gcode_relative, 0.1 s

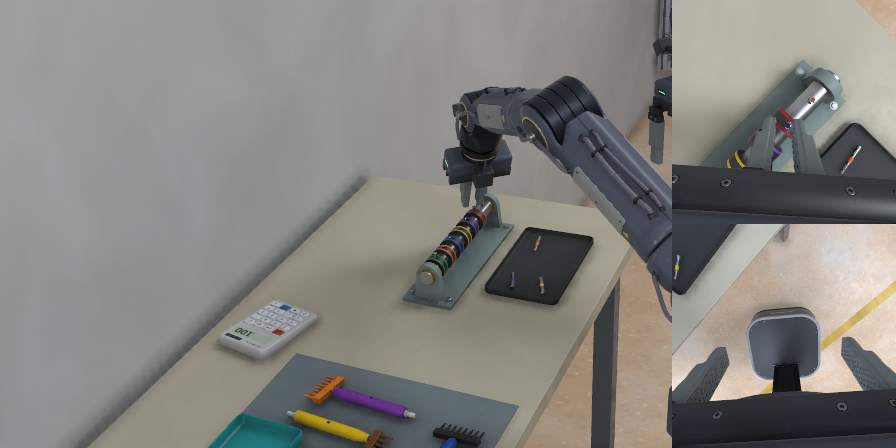R 444 -34 250, 0 0 -100, 0 -100 0, 110. L 729 208 101, 38 -7 -92, -19 -98 0, 16. Camera -886 1056 1032, 83 -30 -47, -38 -92 -9

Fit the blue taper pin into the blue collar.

T2 G91 G1 X1.1 Y-1.3 Z-3.7
